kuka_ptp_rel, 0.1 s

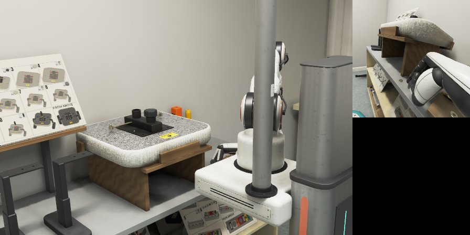R joints 59 62 101 29 93 -164, 407 -181 30, 3 63 -78, 74 51 44, 0, tips 30 63 114, 24 69 177, 9 62 106, -14 57 94, -32 55 85. Torso joints 542. Base. Camera -692 1026 748, 72 -64 -27, -67 -74 -3

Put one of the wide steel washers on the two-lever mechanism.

PTP_REL {A1 -0.84, A2 -0.07, A3 1.11, A4 0.37, A5 -0.11, A6 -1.56}
